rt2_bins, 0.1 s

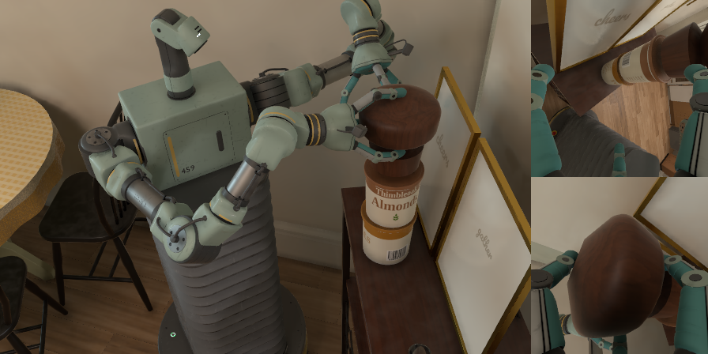R 445 302 1361, 13 97 -22, -3 -22 -98, 110, tips 0 -68 147, 51 31 147, -53 32 147. L 273 400 1257, 68 -20 -70, 67 -20 71, 142, tips 0 95 138, 82 -48 138, -82 -47 139. Camera 1167 -249 2049, -69 27 -67, 43 90 -8

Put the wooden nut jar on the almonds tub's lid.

0 128 128 127 128 128 128 84 128 128 128 128 128 128 128 128 128 128 128 128 128 128 128 0 128 128 128 128 128 128 128 128 128
